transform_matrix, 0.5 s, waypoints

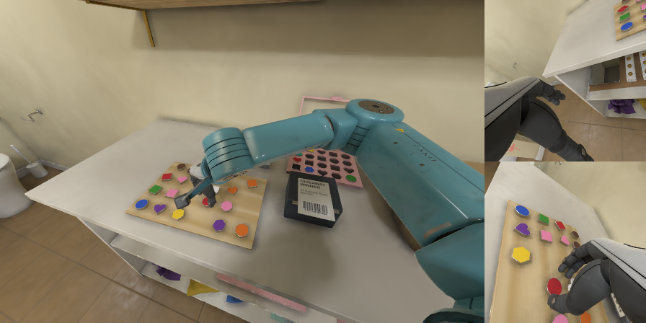R 515 -63 41, 2 0 -100, 98 19 2, 39, tips 15 20 124, 24 73 125, 6 73 125. L 418 363 83, 0 0 -100, -100 0 0, 96, tips 15 12 123, 21 -106 124, 4 -106 125. Base. Head -24 38. Camera 216 -35 381, 72 -32 -62, -41 -91 0
right matrix: -0.188 0.982 0.020 0.515 0.982 0.188 0.005 -0.063 0.001 0.021 -1.000 0.041; gripper: 0.039; thumb: 0.015 0.020 0.124; index: 0.024 0.073 0.125; middle: 0.006 0.073 0.125
left matrix: 0.001 -1.000 0.001 0.418 -1.000 -0.001 -0.001 0.363 0.001 -0.001 -1.000 0.083; gripper: 0.096; thumb: 0.015 0.012 0.123; index: 0.021 -0.106 0.124; middle: 0.004 -0.106 0.125
base: 0.000 0.000 0.000
head: -0.421 0.665

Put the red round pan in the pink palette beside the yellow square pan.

right matrix: -0.189 0.982 0.020 0.516 0.982 0.189 0.005 -0.062 0.001 0.021 -1.000 0.023; index: 0.024 0.074 0.125; middle: 0.006 0.074 0.125
left matrix: 0.001 -1.000 0.001 0.418 -1.000 -0.001 -0.001 0.363 0.001 -0.001 -1.000 0.084
head: -0.418 0.663
